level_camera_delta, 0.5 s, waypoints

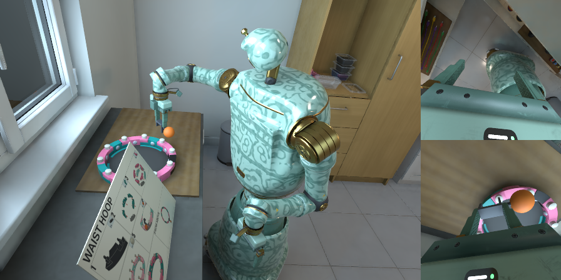R -176 609 1061, -1 100 0, 64 0 -77, 50. L 204 843 581, 0 100 0, -45 0 89, 110. Base. Camera 1533, 5 54 84, 100 -8 0

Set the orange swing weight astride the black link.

R548500398499427500490 L500500500 B500500500
